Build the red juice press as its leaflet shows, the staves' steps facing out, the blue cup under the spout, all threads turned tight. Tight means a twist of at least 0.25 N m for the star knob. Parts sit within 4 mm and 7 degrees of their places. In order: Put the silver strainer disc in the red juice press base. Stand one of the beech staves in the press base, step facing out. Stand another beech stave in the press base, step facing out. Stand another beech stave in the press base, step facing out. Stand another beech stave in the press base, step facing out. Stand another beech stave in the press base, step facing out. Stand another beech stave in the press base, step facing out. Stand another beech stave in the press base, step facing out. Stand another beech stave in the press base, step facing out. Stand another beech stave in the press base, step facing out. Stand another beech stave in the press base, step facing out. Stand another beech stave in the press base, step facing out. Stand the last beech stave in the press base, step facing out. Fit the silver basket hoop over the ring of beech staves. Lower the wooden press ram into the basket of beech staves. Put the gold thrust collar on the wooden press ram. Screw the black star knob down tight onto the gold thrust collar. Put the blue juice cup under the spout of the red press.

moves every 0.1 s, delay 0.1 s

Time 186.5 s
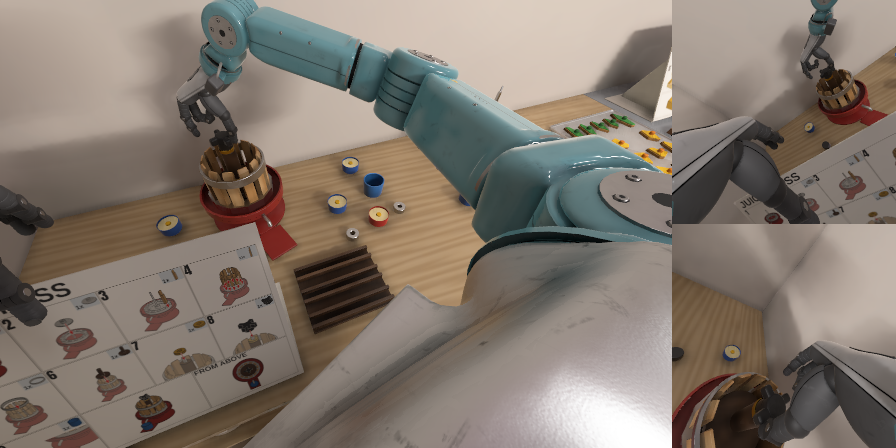C552 R438577371500600500404500529049t512503624i515591625m506543574e529543345 L430552282500600500555500417096t515512623i521394624m504394625e389520215 E457552

R503493501t503501501i500494492
R505496502i500488483
R505500502t500502500i501489483
R506501502t500502500i501494493
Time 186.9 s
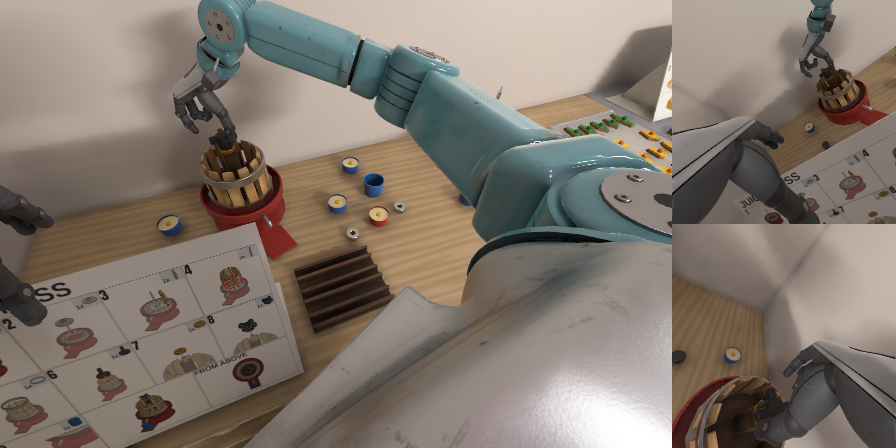C552 R439575370500600500404500529046t516502624i515583618m506543574e530542345 L430552282500600500555500417096t515512623i521394624m504394625e389520215 E457552

R506501501t500507498i500502506
R505500501t500503497i500500499
R504500501t500505491i500498496
R504501501t500510484i500498494
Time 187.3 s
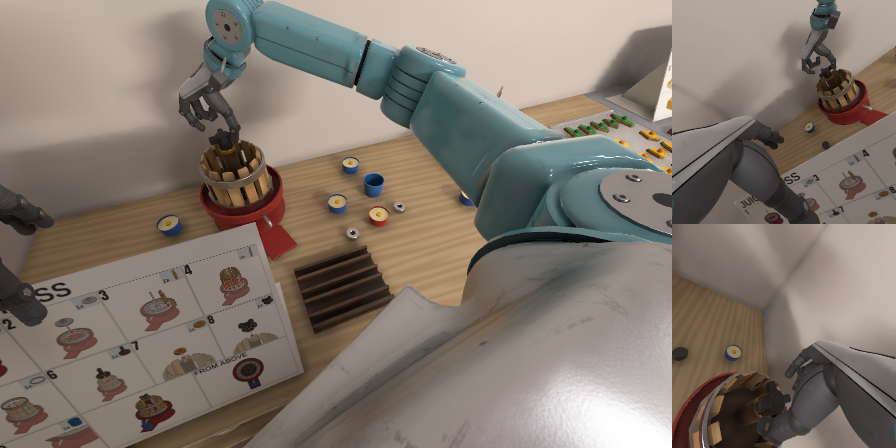C552 R441576371500600500404500529039t515507623i516579614m506543574e532542345 L430552282500600500555500417096t515512623i521394624m504394625e389520215 E457552

R504501500t500511485i500498498
R503500500t499503498i500497499
Rt499497500i500498500
Rt501502498
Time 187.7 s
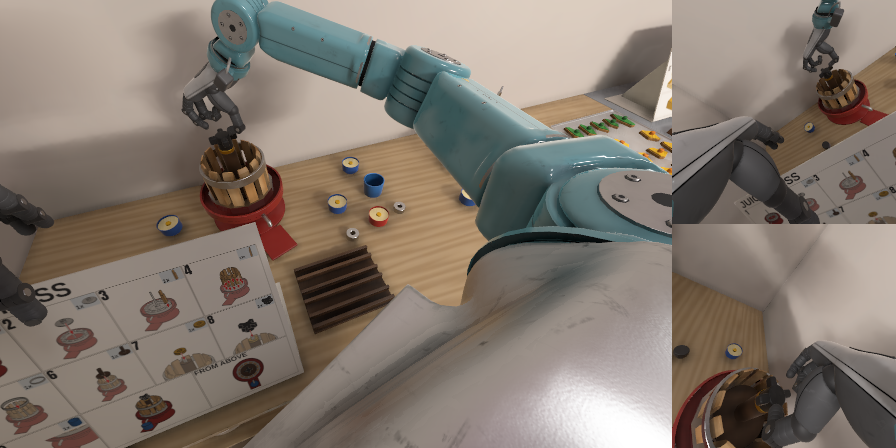C552 R442576371500600500404500529027t516517609i516575608m506543574e533542346 L430552282500600500555500417096t515512623i521394624m504394625e389520215 E457552

Rt500501498i500498499
Rt500500498i500501500
Rt500500499i500501500
Rt500501500i500498500
Rt501500498i500501500
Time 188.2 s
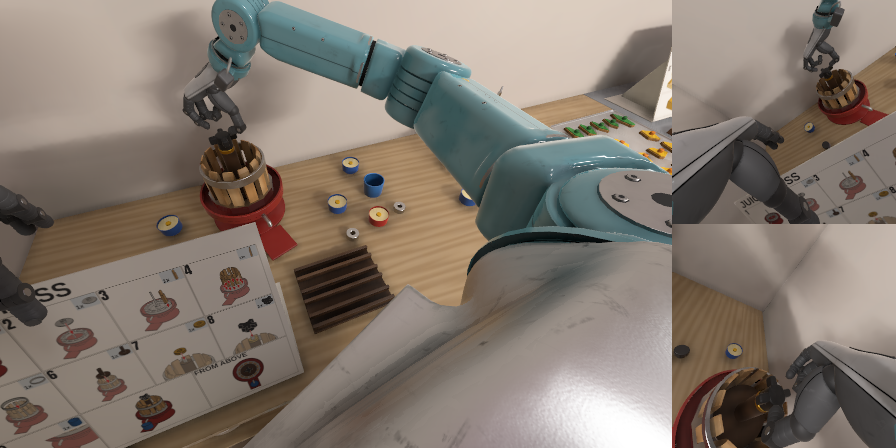C552 R443576371500600500404500529027t516517608i516574607m506543574e533542346 L430552282500600500555500417096t515512623i521394624m504394625e389520215 E457552

R500501500t500501499i500499500
R501507500t501502498i500501500
R501513500t500504499i500497500
R500514501t501505499i501495500
R500511501
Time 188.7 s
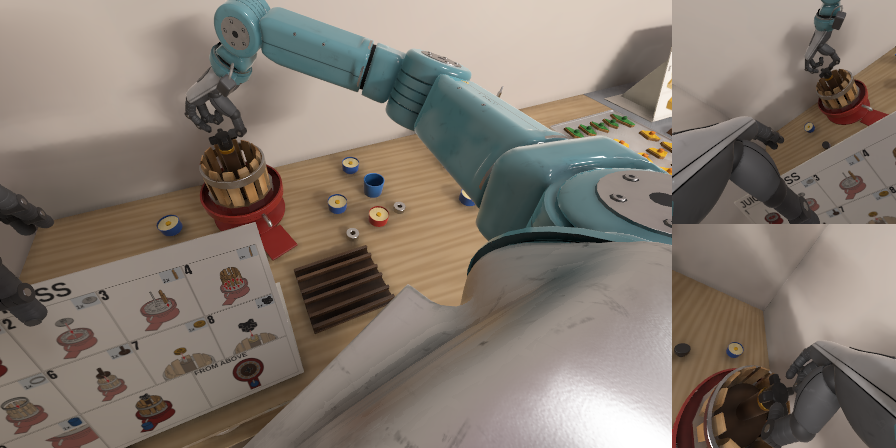C552 R443578371500600500404500529025t516519606i516574607m506543574e534544346 L430552282500600500555500417096t515512623i521394624m504394625e389520215 E457552

R500506500i500495500
Rt500502500i500495500
hold
Rt500503500i500495500
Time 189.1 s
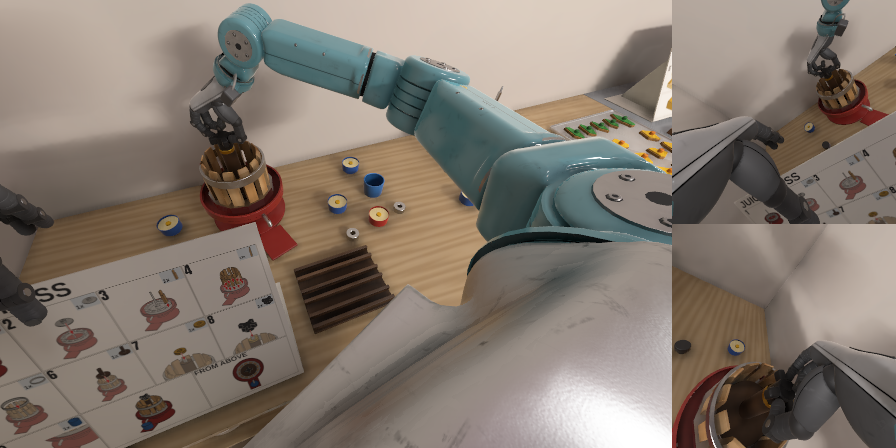C552 R443581371500600500404500529017t517523606i517567607m506543574e534545345 L430552282500600500555500417096t515512623i521394624m504394625e389520215 E457552

Rt501504500i500500501
Rt501502500i500501500
Rt500502499i500497498
Rt500504498i501493497m500500497
Rt500507497i502490496
Rm500500497
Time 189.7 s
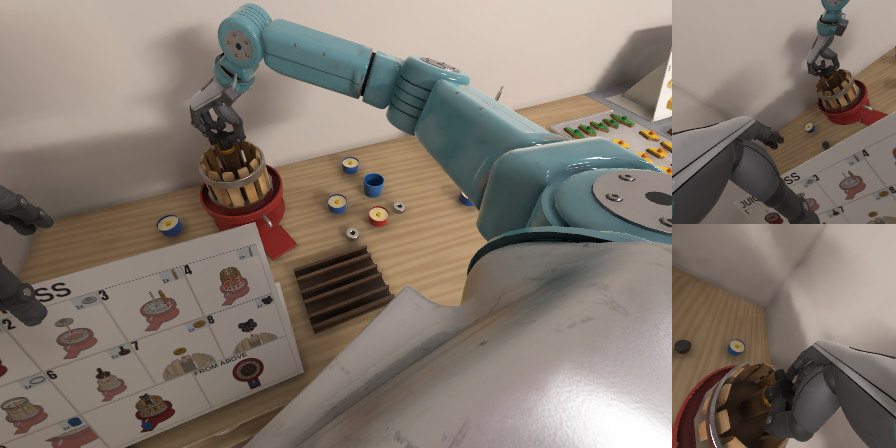C552 R443581371500600500404500529014t517526606i517566608m506544572e534545345 L430552282500600500555500417096t515512623i521394624m504394625e389520215 E457552

R500501500500501500500t500505498i501492497m500500497
R499501500500510500500t500504498i501493497m500500497
R500501500500521500500t500503498i501494497m500500497
R500501500500529500500t500504498i501493497m500500497
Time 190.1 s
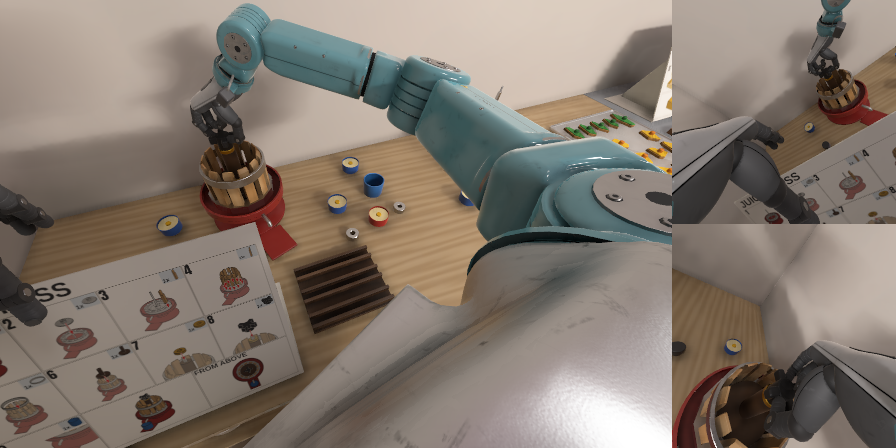C552 R443581371500600500408500538014t517526607i517566608m506544569e534545346 L430552282500600500555500417096t515512623i521394624m504394625e389520215 E457552

R500501500500533500500t500505498i501492497m500500497
R499501500500533500500t500506497i501491496m500500497
R500501500500530500500m500500497e486496498
R500501500500526500500m500501498
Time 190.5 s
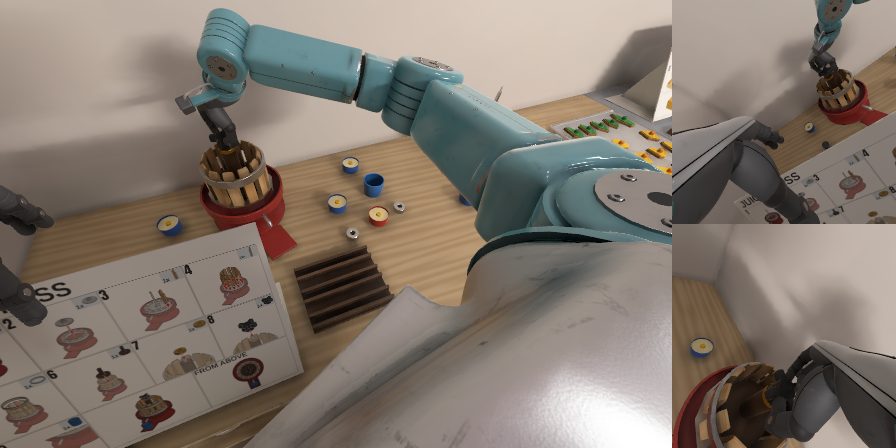C552 R443581371500600500434500575014t516526607i517566608m506544565e532545345 L430552282500600500555500417096t515512623i521394624m504394625e389520215 E457552

R500501500500522500500i502490496m500501498
R500501500500520500500
R500501500500520500500
R500501500500520499500
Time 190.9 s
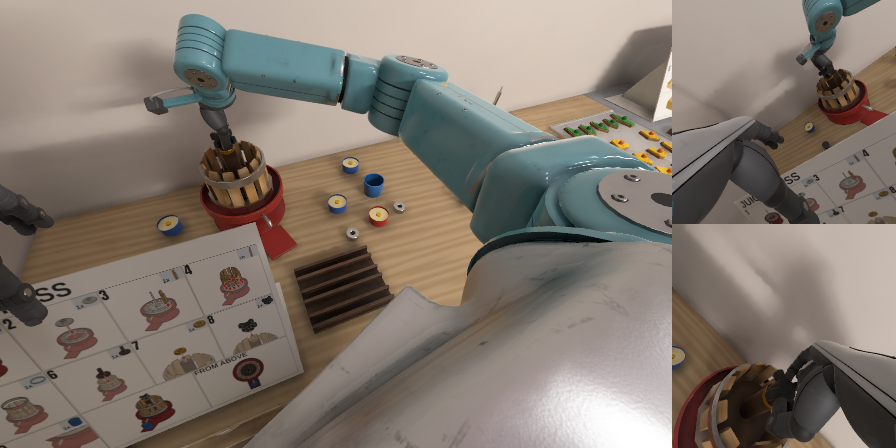C552 R443581371500600500461500592014t515526607i518566608m506545563e526544344 L430553282500600500555500417096t515512623i521394624m504394625e389520215 E457552

R500501500500520499500
R500501500500520500500
R499501500500520500500t505506497i501491496
R499501500500520500500
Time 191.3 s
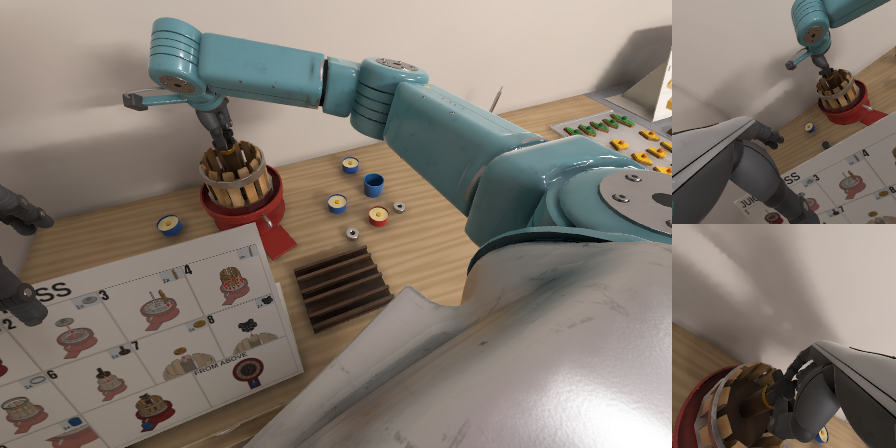C552 R443581371500600500489500599014t513526606i518566608m506545563e520544342 L430553282500600500555500417096t515512623i521394624m504394625e389520215 E457552

R500501500500519500500
R499501500500514500500e487495495
R499501500500510500500
R500501500500508500500
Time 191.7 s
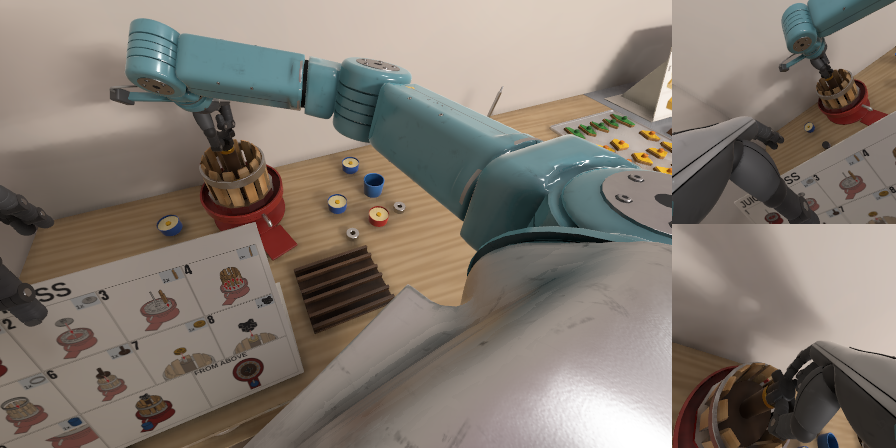C552 R443581371500600500512500599014t512527606i518566608m506545563e513543339 L430552282500600500555500417096t515512623i521394624m504394625e389520215 E457552

R500501500500507499500
R500501500500507499500t508508497i501489496
R500501500500508500500
R500501500500508500500
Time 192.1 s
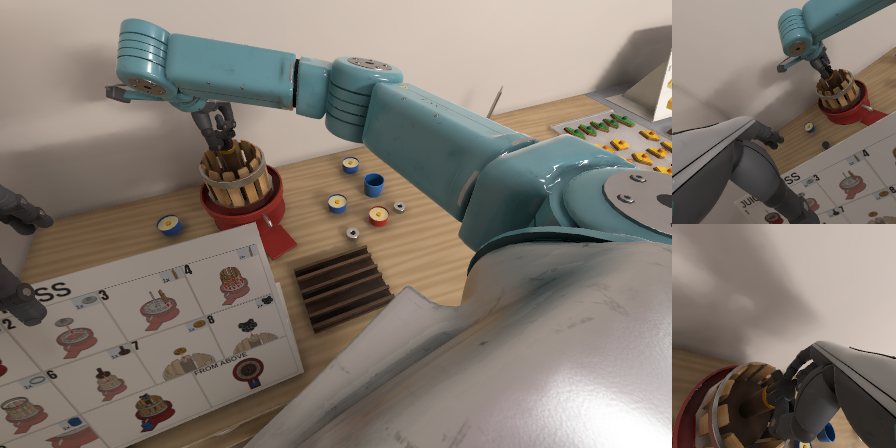C552 R443581371500600500521500598014t512527606i519566608m506545563e511542338 L430552282500600500555500417096t515512623i521394624m504394625e389520215 E457552

R500501500500508500500
R500501500500508500500
R500500500500500500500
Rt510508497
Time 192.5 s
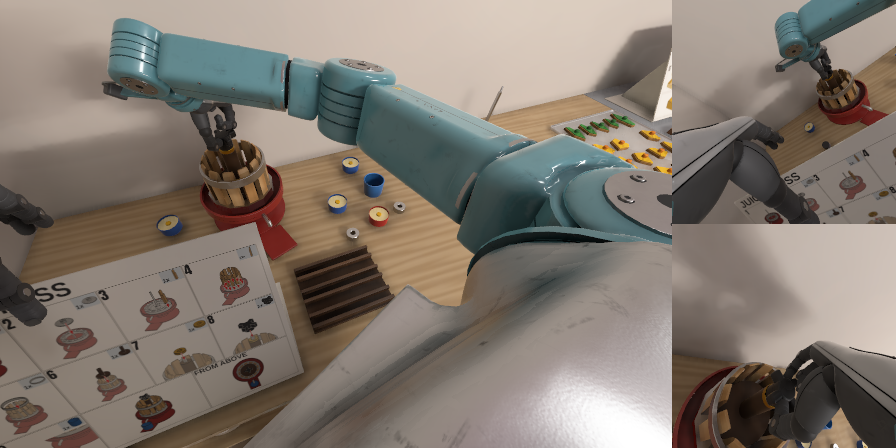C552 R443581371500600500529500596014t512527607i519566608m506545563e508542337 L430552282500600500555500417096t515512623i521394624m504394625e389520215 E457552

hold
hold
hold
R500500500500494500500t507508497
R499499500500489500500t504504499i500495499
